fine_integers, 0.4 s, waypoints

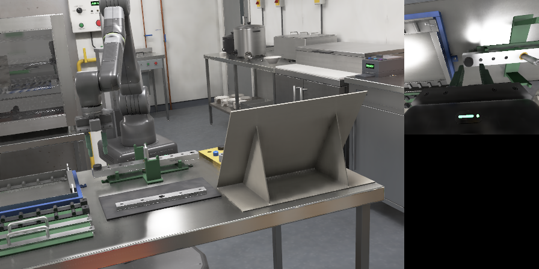R 426 -284 106, 1 0 -100, 19 98 0, 36. Base. Camera 1858 -686 524, -85 47 -26, 50 86 -8
42649,-28450,10633,2952,31185,9,3591,0,0,0

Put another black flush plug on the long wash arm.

42602,-21286,13646,2952,31204,26,3991,-2,-8,-1
